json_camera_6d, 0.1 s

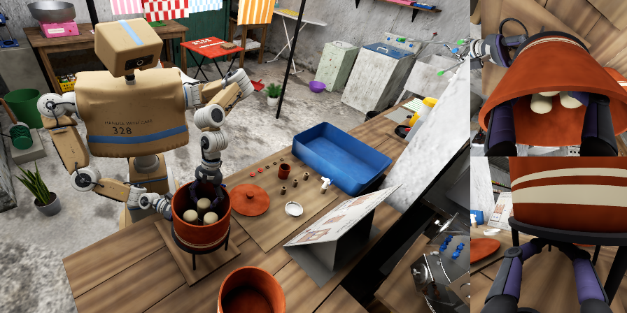R -136 239 938, 90 25 -36, -43 55 -71, 0, tips 0 -7 146, 0 6 145. L -105 160 859, -17 88 45, 93 30 -22, 42, tips 0 29 145, 0 -29 146. Base. Camera 907, 9 -75 -65
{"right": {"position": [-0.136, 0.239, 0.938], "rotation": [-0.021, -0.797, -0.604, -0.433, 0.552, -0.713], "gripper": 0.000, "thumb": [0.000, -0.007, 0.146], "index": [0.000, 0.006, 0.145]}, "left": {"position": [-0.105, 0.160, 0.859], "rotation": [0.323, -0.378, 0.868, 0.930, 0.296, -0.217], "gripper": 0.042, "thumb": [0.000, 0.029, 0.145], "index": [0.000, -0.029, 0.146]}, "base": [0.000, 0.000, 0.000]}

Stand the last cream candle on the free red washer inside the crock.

{"right": {"position": [-0.135, 0.239, 0.938], "rotation": [-0.017, -0.797, -0.604, -0.431, 0.551, -0.714], "gripper": 0.000, "thumb": [0.000, 0.018, 0.131], "index": [0.000, -0.031, 0.117]}, "left": {"position": [-0.105, 0.160, 0.859], "rotation": [0.323, -0.379, 0.867, 0.930, 0.298, -0.216], "gripper": 0.047, "thumb": [0.000, 0.032, 0.145], "index": [0.000, -0.033, 0.146]}, "base": [0.000, 0.000, 0.000]}
